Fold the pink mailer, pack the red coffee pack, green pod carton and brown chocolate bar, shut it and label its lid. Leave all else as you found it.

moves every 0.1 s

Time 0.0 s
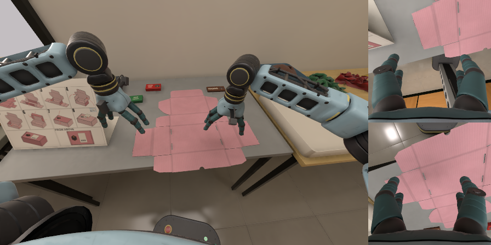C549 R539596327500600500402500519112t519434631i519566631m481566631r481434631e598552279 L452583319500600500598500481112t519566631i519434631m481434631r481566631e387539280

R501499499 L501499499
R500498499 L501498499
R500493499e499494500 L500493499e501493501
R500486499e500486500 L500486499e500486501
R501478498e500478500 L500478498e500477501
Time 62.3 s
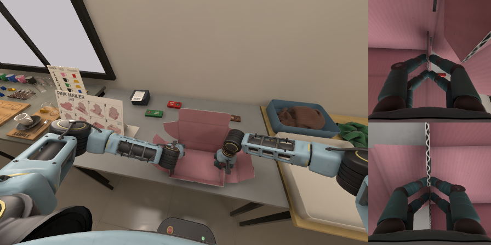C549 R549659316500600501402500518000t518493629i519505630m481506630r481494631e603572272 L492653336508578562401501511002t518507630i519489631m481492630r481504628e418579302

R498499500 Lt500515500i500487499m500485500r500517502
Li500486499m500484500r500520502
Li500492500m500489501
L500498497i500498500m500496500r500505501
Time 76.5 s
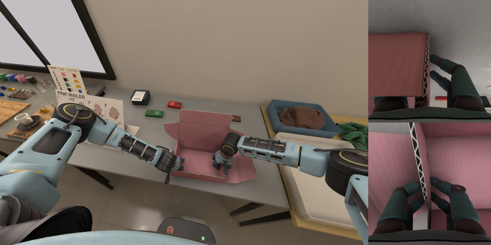C549 R549667319500600501401500517000t518493629i519505630m481506629r481494630e600575274 L488665321506592538402500518013t519506629i519477629m481478629r481507628e424570308

L509501499t500525501i500482501m500485501r500523502
L508502499t500525500i500482501m500490501r500524501
L506502498t500501501i500494501m500503501r500503501
L502500499t500498501i500499501m500505501r500498501
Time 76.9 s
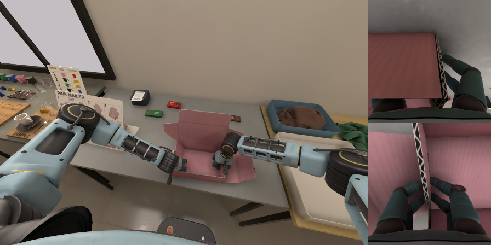C549 R549667319500600501401500517000t518493629i519505630m481506629r481494630e599575274 L490665321507592538402500518052t519528630i519459630m481467631r481527630e425571308

L499499500t500497501i500501501m500500501r500497501
L496498500t500496500r500496500
L495498501m500498500r500495500
L494497501
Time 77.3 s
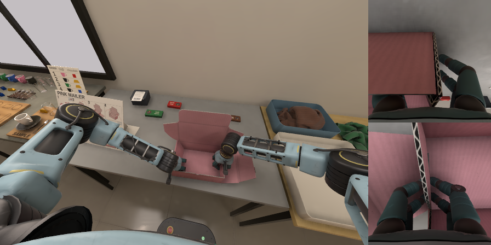C549 R549667319500600501401500517000t518493629i519505630m481506629r481494630e599575274 L489665321507592538402500518047t519523631i519459631m481466631r481522631e424570308

L495497501t500496500r500495500
L495497501t500496500i500500499r500496500
L495498501t500496501r500496501
L496498500t500496501r500496501
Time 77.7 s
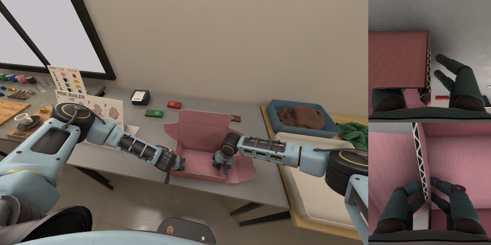C549 R549667319500600501401500517000t518493629i519505630m481506629r481494630e599575274 L488664321507592538402500518044t519518631i519458631m481465631r481517631e422569308

L497499500t500496500m500500499r500495500
Lt500494500i500500501r500494500
Lt500494500r500494500
Lt500495500m500501500r500494500
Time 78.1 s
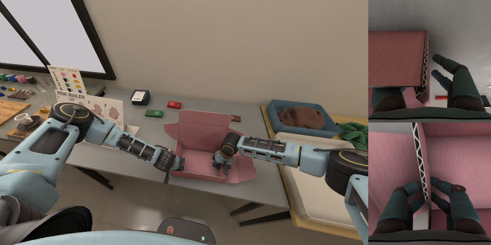C549 R549667319500600501401500517000t518493629i519505630m481506629r481494630e599575274 L487664321507592538402500518038t519512631i519457631m481464631r481511632e422569308

Lt500494500r500494500
Lt500494500i500500499r500494500
Lt500494500i500499500m500500501
Lt500495497i500509500m500510499r500492496
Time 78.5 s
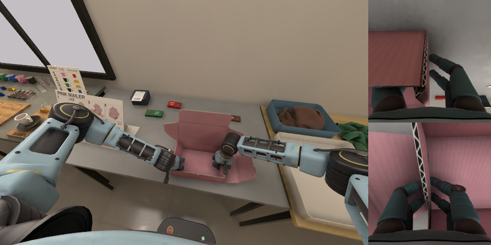C549 R549667319500600501401500517000t518493629i519505630m481506629r481494630e599575274 L487664321507592538402500518032t519505631i519457631m481463631r481506632e422569308

Lt500487492i500527496m500527494r500478486
Lt500479484i500544487m500543484r500466472
Lt500477483i500544482m500542480r500464467
Lt500483487i500531487m500533484r500469472
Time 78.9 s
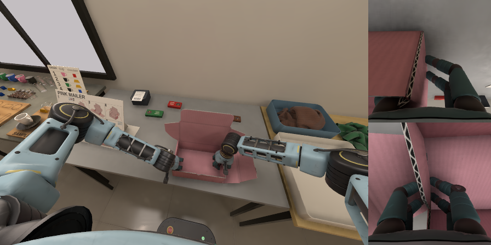C549 R550667319500600501401500517000t518493629i519505630m481506629r481494630e600575274 L487664321506592538402500517003t519497625i519478629m481479629r481498626e422569307

Rt501523485i500465472m500465473r500536472 Lt500486491i500526489m500530485r500472477
Rt500511494i500482490m500482490r500518490 L506501498t500490494i500519493m500523490r500477483
R500507498t500499500i500501500m500501500r500499500 L509503496500499500500t500494497i500513496m500518493r500481488
R499507498t500498500i500503500m500503500r500497500 L509503496t500496498i500509497m500514495r500484490
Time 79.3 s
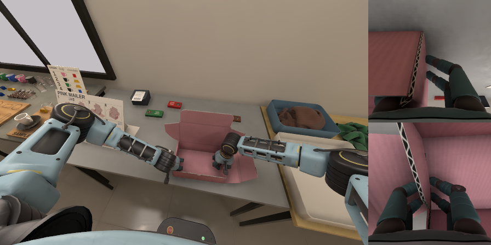C549 R550667319500600501401500517000t518491630i519506630m481507630r481492630e600575274 L488665321506592538401500516004t519498626i519478629m481479629r481498627e423570308

Rt500496500i500505500m500505500r500496500 L508502497t500497498i500506498m500511496r500487492
R499506499t500492500i500512501m500509500r500491500 Lt500497499i500504499m500509497r500488493
R498505499t500490501i500514501m500511501r500489501 Lt500498500i500504499m500507498r500489494
R498505499t500489502i500515502m500512502r500488502 Lt500499500i500503499
